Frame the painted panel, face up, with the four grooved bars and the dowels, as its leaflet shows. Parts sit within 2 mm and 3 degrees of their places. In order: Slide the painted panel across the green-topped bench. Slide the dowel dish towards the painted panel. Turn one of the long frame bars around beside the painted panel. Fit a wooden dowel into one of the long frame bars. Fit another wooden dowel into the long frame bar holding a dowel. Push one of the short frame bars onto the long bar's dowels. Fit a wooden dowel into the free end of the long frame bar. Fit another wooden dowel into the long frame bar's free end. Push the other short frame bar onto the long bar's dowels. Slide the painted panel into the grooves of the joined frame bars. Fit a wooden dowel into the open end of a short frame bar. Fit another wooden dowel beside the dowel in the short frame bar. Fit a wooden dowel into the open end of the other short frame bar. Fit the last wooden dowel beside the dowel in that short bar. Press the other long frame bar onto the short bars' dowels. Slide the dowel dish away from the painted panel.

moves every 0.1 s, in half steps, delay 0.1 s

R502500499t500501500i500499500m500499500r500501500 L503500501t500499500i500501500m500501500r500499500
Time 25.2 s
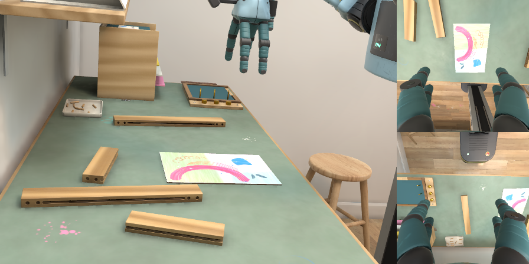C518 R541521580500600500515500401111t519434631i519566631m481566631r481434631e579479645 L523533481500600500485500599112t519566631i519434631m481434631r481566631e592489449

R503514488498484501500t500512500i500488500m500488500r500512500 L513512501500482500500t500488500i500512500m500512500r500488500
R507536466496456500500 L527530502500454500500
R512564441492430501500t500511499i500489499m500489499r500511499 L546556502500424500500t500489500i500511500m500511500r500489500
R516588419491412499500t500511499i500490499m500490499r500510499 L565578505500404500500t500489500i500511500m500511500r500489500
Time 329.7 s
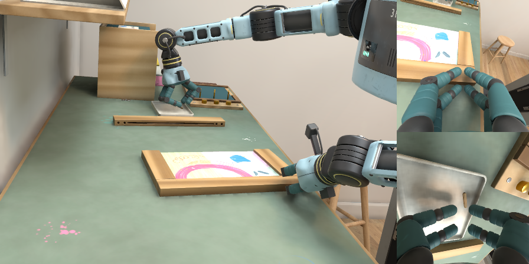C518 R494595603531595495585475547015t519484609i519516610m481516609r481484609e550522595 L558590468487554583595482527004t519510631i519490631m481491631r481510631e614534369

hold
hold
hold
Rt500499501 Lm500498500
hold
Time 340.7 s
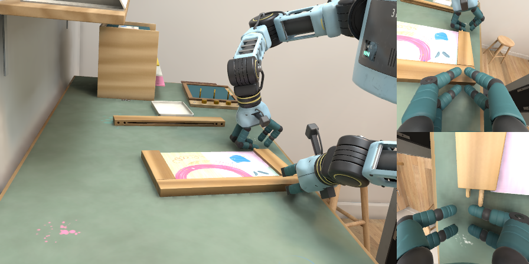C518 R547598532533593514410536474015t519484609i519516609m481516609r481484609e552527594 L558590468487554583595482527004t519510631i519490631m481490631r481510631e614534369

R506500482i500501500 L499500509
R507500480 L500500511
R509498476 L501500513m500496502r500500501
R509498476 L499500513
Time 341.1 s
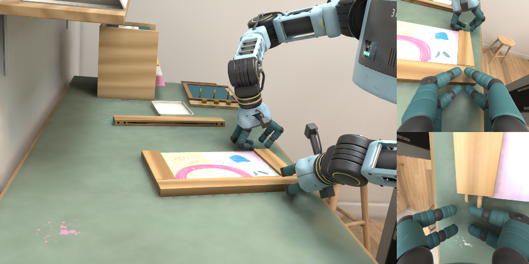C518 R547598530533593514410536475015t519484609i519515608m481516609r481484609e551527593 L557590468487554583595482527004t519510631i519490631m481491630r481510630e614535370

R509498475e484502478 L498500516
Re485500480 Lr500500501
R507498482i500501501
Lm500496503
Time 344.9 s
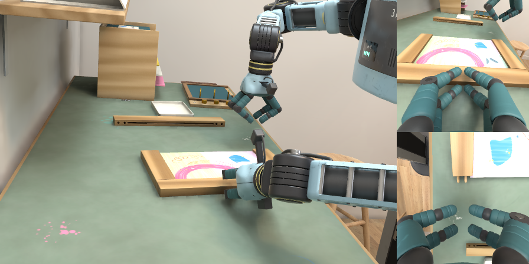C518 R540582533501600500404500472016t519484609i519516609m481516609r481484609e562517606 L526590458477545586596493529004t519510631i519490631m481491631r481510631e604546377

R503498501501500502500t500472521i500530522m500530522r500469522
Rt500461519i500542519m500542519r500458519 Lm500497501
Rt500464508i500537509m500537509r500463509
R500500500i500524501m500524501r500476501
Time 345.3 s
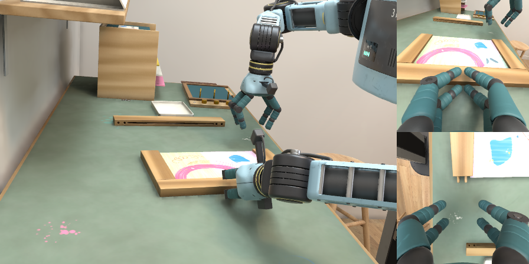C518 R540582533500600500404500472069t519457631i519542630m481542630r481458630e562517606 L526591458477545586595493529004t519510631i519490631m481491630r481510631e604546377

R500500500t500490499
Rm500505499
Rt500499500 Lm500496502
R488490507500514500500t500512500i500488500m500488500r500512500
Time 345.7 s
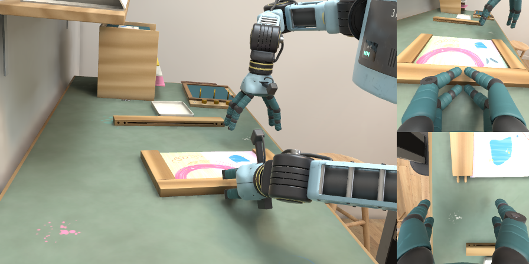C518 R540582533500600500404500472111t519434631i519566631m481565631r481435631e562517606 L526591458477545586595493529004t519510631i519490631m481491630r481510631e604546377

R464474522500540500500
R427464542500572500500t500510500i500489500m500489500r500511500
R390466562500598500500t500510499i500490499m500489499r500510499
R362478579500612500500t500510500i500489500m500489500r500511500
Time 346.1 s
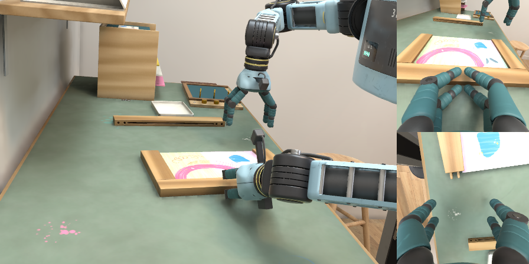C518 R536579536500600500401500488092t519446632i519554631m481554631r481446631e563516607 L526590458477545586595493529004t519510631i519490631m481491631r481510631e604546377

R345490590500616500500t500510500i500489500m500489500r500511500 Lm500496502
R338500593501616502500t500503500i500495500m500495500r500505500e479494487
R339508593501612502500t500514499i500478498m500478498r500522498 Lm500495502
R353516584502608504500t500504500i500496500m500496500r500504500
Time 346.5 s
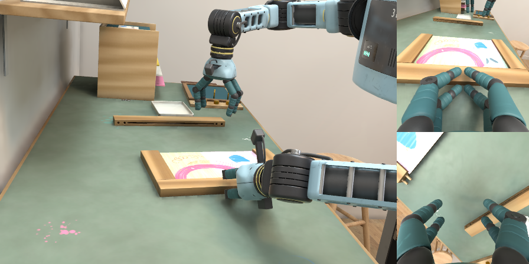C518 R516576547501600500408501540071t519456632i519544631m481544631r481456631e562515607 L526590458477545586595493529004t519510631i519490631m481491631r481510631e604546377

R375520573502600504500t500504500i500494500m500494500r500506500
R399524559502588504500t500497500i500505500m500506500r500494500
R424528546502574504500i500504500r500496500 Lm500494502
R448526531502554504500
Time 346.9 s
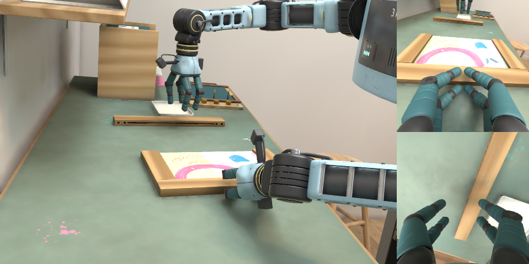C518 R494579560501600499445501583056t519463631i519535631m481535631r481465631e556516602 L526590458477545586595493529004t519510631i519490631m481491631r481510631e604545377

R472520516503534503500
R488510507
hold
Lm500494502
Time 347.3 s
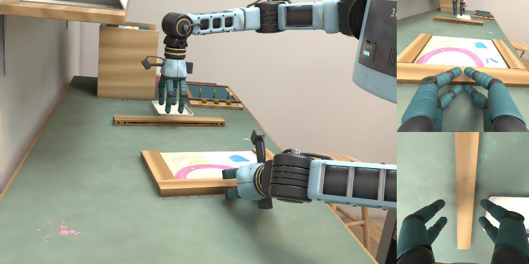C518 R485583564500600500472500596061t519461631i519539631m481539631r481461631e553517599 L526590458477545586595493529004t519510631i519490631m481491631r481510631e604545377

Lm500493502
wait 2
R503516503
R503532507498500501500
R504542509
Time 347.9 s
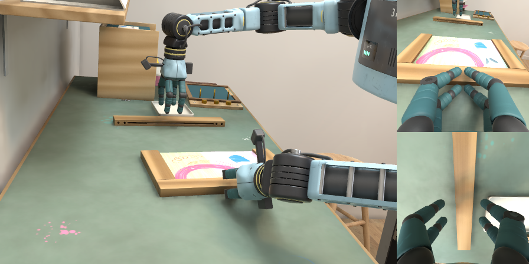C518 R485583565500600500472500596061t519461631i519539631m481539631r481461631e553517599 L526590458477545586595493529004t519510631i519490631m481490631r481510631e604546377

R502544506
R503542503
R502538499
R503528501
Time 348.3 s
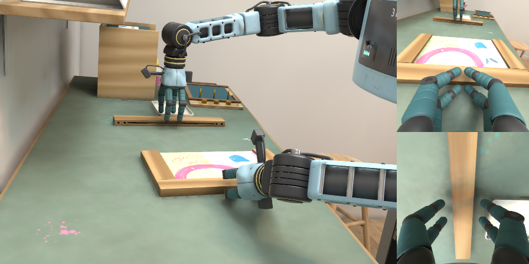C518 R486590566500600499472500596061t519461631i519539631m481539631r481461631e553520599 L526590458477545586595493529004t519510631i519490631m481490631r481510631e604546377

hold
Lm500493503
hold
hold
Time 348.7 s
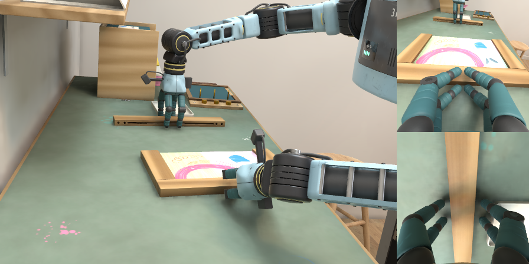C518 R486593566500600500472500596061t519461631i519539631m481539631r481461631e553521598 L526590458477545586595493529004t519510631i519490631m481490631r481510631e604546377

Rt500506500i500494500m500494500r500506500
Rt500512500i500488500m500488500r500512500
Rt500512500i500488500m500488500r500512500
Rt500505500i500496500m500496500r500504500
Rt500509498i500486497m500486497r500514497
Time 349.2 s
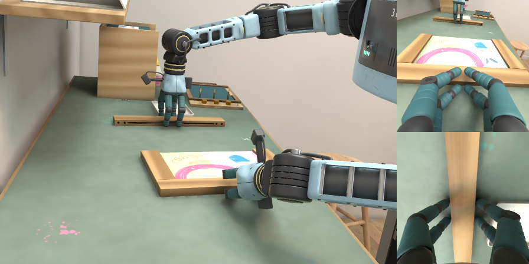C518 R486593566499600500472500596043t519471631i519530631m481530631r481470631e553521598 L526590458477545586595493529004t519510631i519490631m481490631r481510631e604546377

Rt500520493i500469488m500469489r500531488 Lm500493502
Rt500531487i500455476m500456477r500544476
Rt500531486i500455474m500455474r500545474
Rt500529487
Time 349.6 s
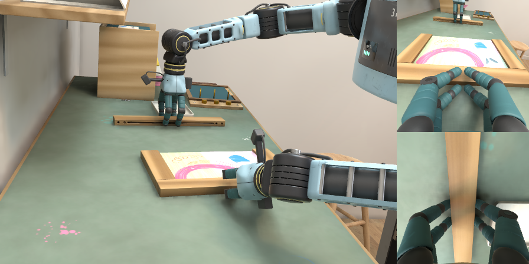C518 R486593566500600500472500596035t519475630i519526631m481526631r481475630e553521598 L526590458477545586595493529004t519510631i519490631m481490631r481510631e604546377

Rr500543475
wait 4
R501496497
hold
hold
hold
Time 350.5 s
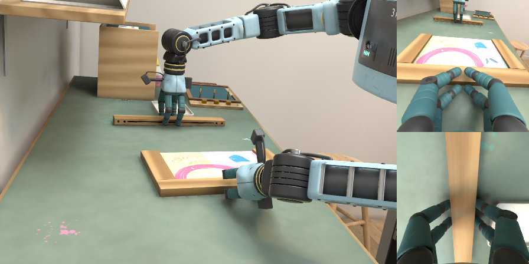C518 R486593566500600500472500596034t519475630i519526631m481526631r481475630e553521598 L526590458477545586595493529004t519510631i519490631m481490631r481510631e604546377

R500498500
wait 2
R502486499
R503474497
R511454476
R524444449
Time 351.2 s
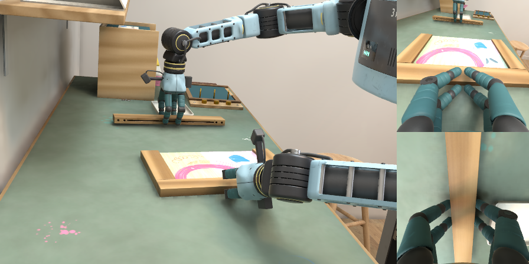C518 R486592565500600500472500596034t519475630i519526631m481526631r481475630e553520598 L526590458477545586595493529004t519510631i519490631m481490631r481510631e604545377

R542448410
R558462377500498500500 Lm500492503
R568482353e473500472
R571498346499496498500
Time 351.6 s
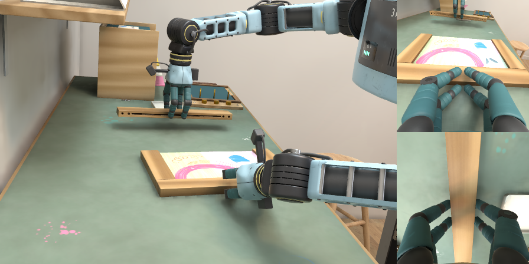C518 R490584554499600500472500596034t519475630i519526631m481526631r481475630e553519598 L526590458477545586595493529004t519510631i519490631m481490631r481510631e604546377

R567512356
R559520375 Lm500493502
R550524398498498501500
R540528420498498501500
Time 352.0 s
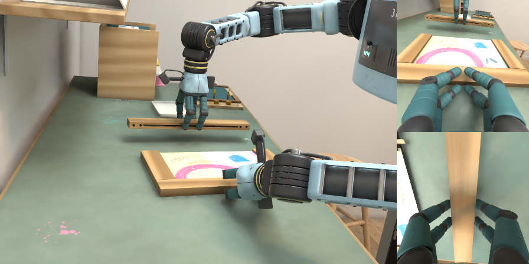C518 R501585532500600500471500596034t519475630i519526631m481526631r481475630e547520592 L526590458477545587596493529004t519510631i519490631m481490631r481510631e604546377

R528530444
R518532462
R510528478
R507522491
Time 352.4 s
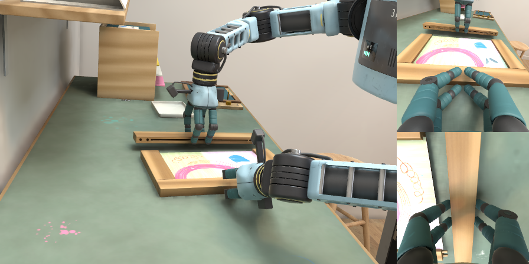C518 R506590521499600500470500595034t519475630i519526631m481526631r481475630e544523587 L526590458477545587596493529004t519510631i519490631m481490631r481510631e604546377

hold
hold
hold
R500500500
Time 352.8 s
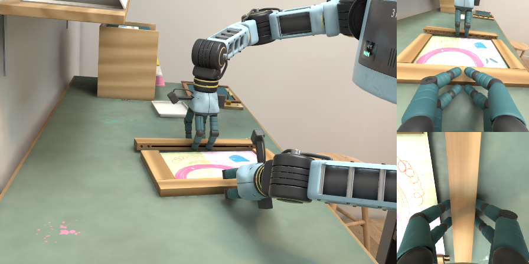C518 R506593520499600499470500595034t519475630i519526631m481526631r481475630e544525586 L526590458477545587596493529004t519510631i519490631m481490631r481510631e604546377

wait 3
R505496502
R507496501
R507498501503500501500
R504502500506500499500
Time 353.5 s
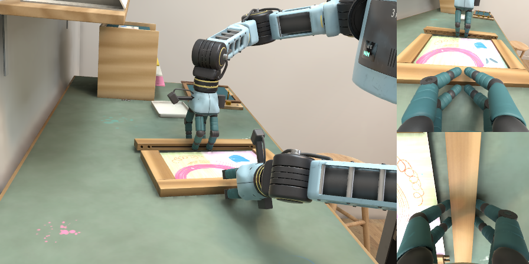C518 R507593520499600499470500595034t519475630i519526631m481526631r481475630e544525586 L526590458477545587596493529004t519510631i519490631m481490631r481510631e604546377

R504504498
hold
hold
hold
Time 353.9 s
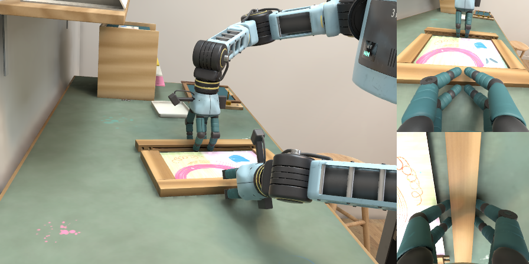C518 R507594520500600502470498595034t519475630i519526631m481526631r481475630e543525585 L526590458477545587596493529004t519510631i519490631m481490631r481510631e604546377

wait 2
Rt500522493i500464483m500464483r500535484
Rt500508498i500487496m500487496r500513496
Rt500499500i500501500m500501500r500499500
Rt500497500i500503500m500503500r500497500
Rt500495500i500504500m500504500r500495500
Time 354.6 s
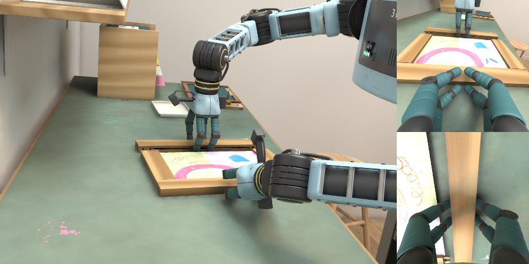C518 R507594519500600502470498595037t519474630i519528631m481527631r481474630e543525585 L526590458477545587596493529004t519510631i519490631m481490631r481510631e604546377

Rt500494500i500505500m500505500r500494500
hold
Rt500498501i500502500
hold
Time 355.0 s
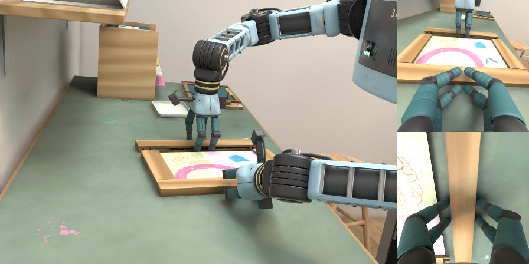C518 R507593519500600502470498595048t519468630i519532631m481532631r481468631e543525585 L526590458477545587596493529004t519510631i519490631m481490631r481510631e604546377

hold
R500496500
R500478500
R501460502500494500500 Lm500494503
R498450512499474498500
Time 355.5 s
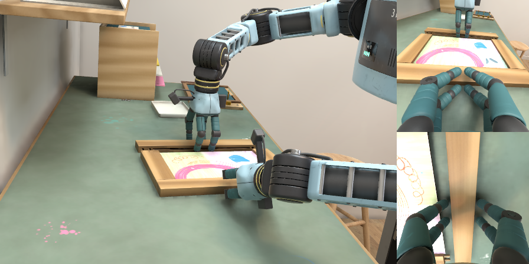C518 R507592519500600502470498595049t519467631i519533631m481533631r481467631e543525585 L526590458477545587596493529004t519510631i519490631m481490631r481510631e604546377

R497454519499446498500
R493466529499418498500
R492480532499396498500 L503504501m500493502
R490490537499384498500
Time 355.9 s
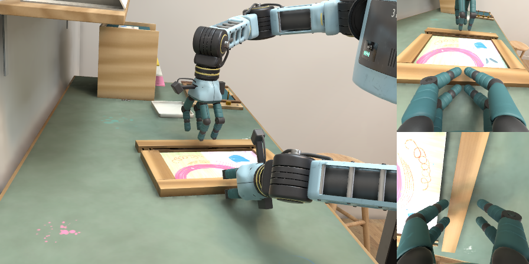C518 R507586522500600502450499586049t519467631i519533631m481533631r481467631e544521587 L526590458477545587596493529004t519510631i519490631m481490632r481510631e604546377

R490498537499380498500
R491504539499378498500
R492508536499376498500
R493514534497376499500 Lm500494501
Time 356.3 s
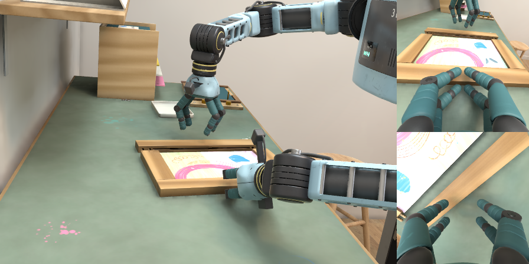C518 R505585528500600501405500532049t519467631i519533631m481533631r481467631e546520591 L526590458477545587595493529004t519510631i519490631m481490632r481510631e604546376

R493520529498384501500e510496513
R496532521500416500500e505498507
R497538512500452500500
R500536504
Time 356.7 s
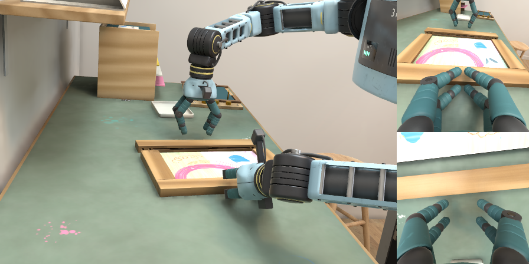C518 R504588532500600500402500479049t519467631i519533631m481533631r481467631e548519593 L526590458477545587596493529004t519510631i519490631m481489631r481510631e604546377

R501526502
Lm500495502
hold
hold
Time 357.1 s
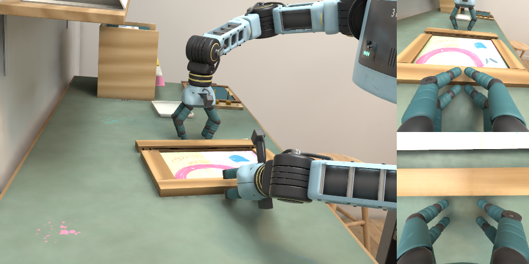C518 R504593533500600500404500471049t519467631i519533631m481533631r481467631e548520593 L526590458477545587596493529004t519510631i519490631m481489631r481510631e604546377

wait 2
R502500490
R506500482 Lm500496502
R509500475
R511500474
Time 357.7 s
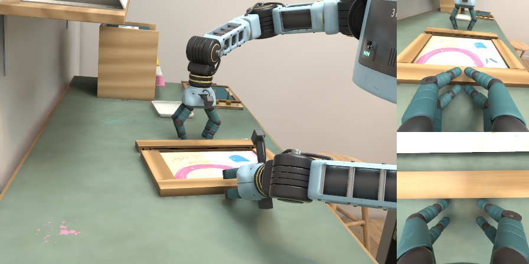C518 R504593531500600500404500471049t519467631i519533631m481533631r481467631e547520592 L526590458477545587595493529004t519510631i519490631m481489631r481510631e604546377

R509498476
R507498482t500499500
R506498484
R505500487
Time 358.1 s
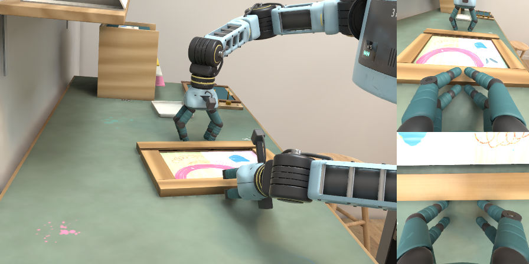C518 R505593528500600500404500471049t519467631i519533631m481533631r481467631e546521590 L526590458477545587595493529004t519510631i519490631m481490631r481510631e604546376

R504500485 L502504504
R506500484 L501504506
R507498482 L498504510
R508498479 L497504514
